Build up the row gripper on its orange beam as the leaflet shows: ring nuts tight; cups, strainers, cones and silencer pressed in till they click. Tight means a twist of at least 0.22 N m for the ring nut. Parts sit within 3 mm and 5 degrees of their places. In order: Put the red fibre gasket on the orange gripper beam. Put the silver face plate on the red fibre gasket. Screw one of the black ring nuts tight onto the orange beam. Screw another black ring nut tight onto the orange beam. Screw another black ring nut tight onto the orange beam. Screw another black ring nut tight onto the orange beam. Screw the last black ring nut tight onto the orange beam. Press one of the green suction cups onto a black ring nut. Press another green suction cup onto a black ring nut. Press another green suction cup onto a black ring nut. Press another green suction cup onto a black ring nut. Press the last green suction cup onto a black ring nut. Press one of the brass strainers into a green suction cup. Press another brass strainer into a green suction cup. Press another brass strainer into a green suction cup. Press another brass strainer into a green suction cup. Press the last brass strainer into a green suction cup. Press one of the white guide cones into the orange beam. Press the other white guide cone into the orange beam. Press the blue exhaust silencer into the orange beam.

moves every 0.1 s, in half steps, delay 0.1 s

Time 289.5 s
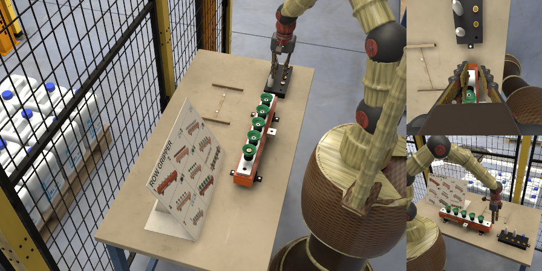C546 R574786613500600499595500469027e602642541

R542542593
R534556575
R526564558
R519564537
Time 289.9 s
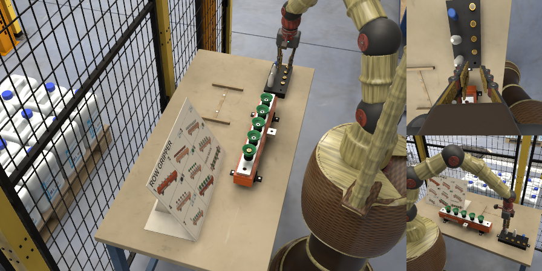C546 R582796632500600499595500469027e604653556

R511556522
R505542509
R502528502
R500512498
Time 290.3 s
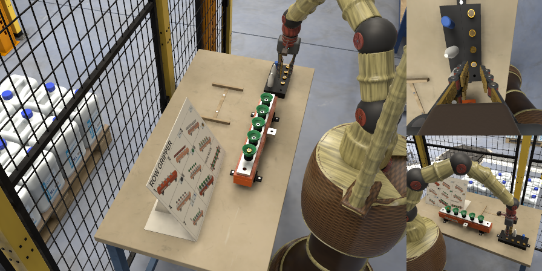C546 R584806636500600500595500469027e604662564

R500502498
hold
hold
R500496498
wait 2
R499494496
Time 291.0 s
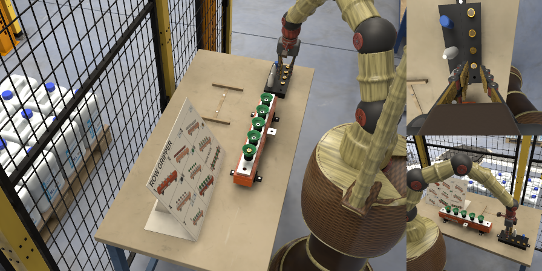C546 R584808636500600500595500469027e604663565

hold
hold
hold
R500508498
R498520498
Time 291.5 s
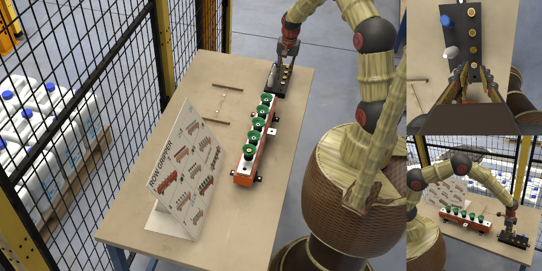C546 R584808636500600500595500469027e604663564

R499530496
R500530498
R500526498
R500518498
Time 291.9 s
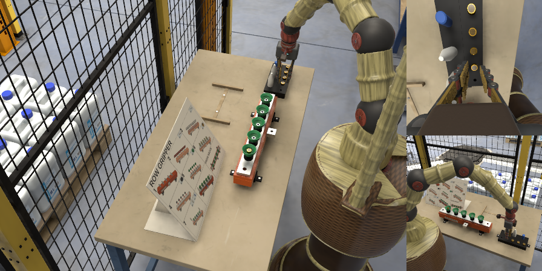C546 R584814636500600500595500469027e603667567

R501508496
hold
hold
R501496496500500500481
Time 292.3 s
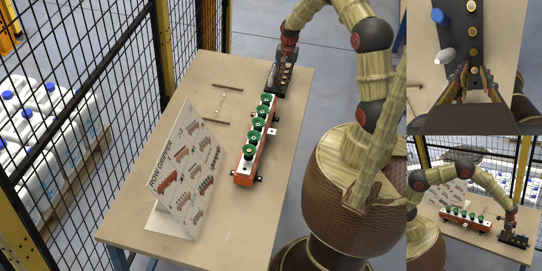C546 R584817636500600500595500469027e603669568

hold
R500496498
hold
hold
hold
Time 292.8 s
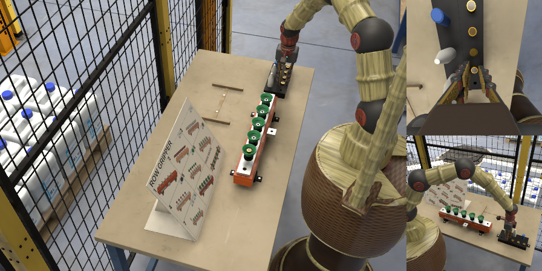C546 R584817636500600500595500469017e603669568

hold
hold
hold
hold
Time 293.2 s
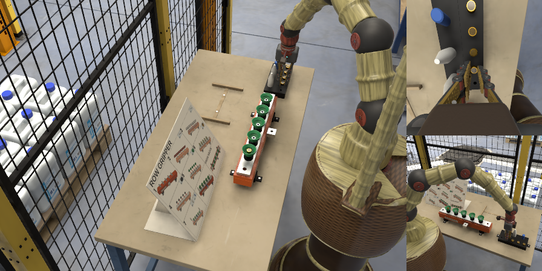C546 R584817636500600500595500469016e603669568

R500484498
R501472496
R501454496
R501442496
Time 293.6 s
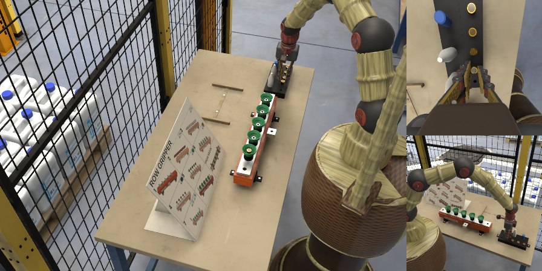C546 R584814636500600500595500469016e603667567

R499422496
R497410492
R493408479
R487416460
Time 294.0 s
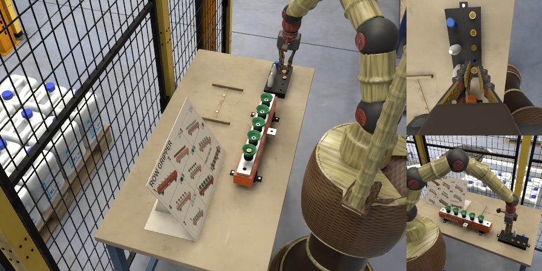C546 R583798635500600501595500469016e604658561

R478432442
R470448429
R467466417
R464478410
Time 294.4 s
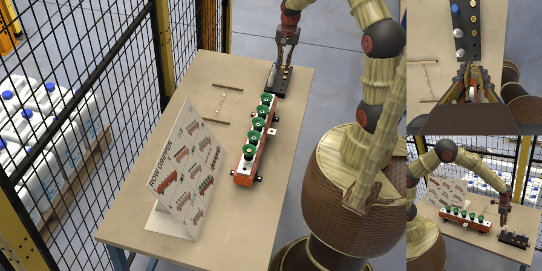C546 R578785623500600501595500469016e604647549

R462488400
R458492393
R454496384
R452498378
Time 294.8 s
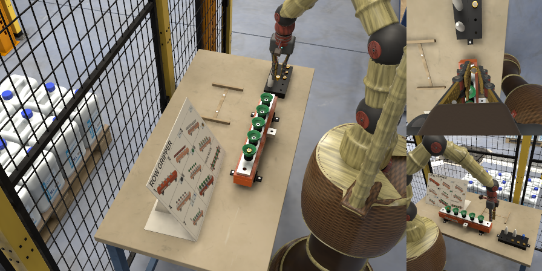C546 R570783602501600501595500469015e602639536

R451498376
R451498376
R451498376
R451500376
